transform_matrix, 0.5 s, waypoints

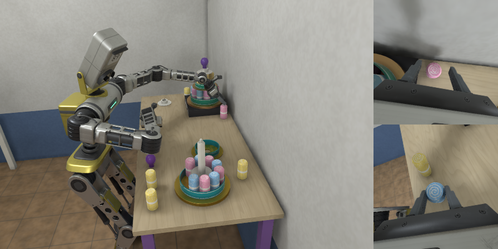R 240 196 908, -8 64 -76, 99 13 0, 44. L 621 544 929, 64 9 -76, 15 -99 0, 68. Base. Camera 651 -1176 1707, -14 86 -48, 99 14 -5
right matrix: -0.099 0.992 -0.081 0.240 0.758 0.128 0.640 0.196 0.645 0.002 -0.764 0.908; gripper: 0.044
left matrix: 0.756 0.146 0.639 0.621 0.113 -0.989 0.092 0.544 0.645 0.002 -0.764 0.929; gripper: 0.068
base: 0.000 0.000 0.000

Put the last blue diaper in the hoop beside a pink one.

right matrix: 0.153 0.980 0.125 0.340 0.748 -0.198 0.634 0.046 0.646 -0.003 -0.763 0.979; gripper: 0.040
left matrix: 0.756 0.146 0.638 0.621 0.113 -0.989 0.093 0.543 0.645 0.002 -0.764 0.929
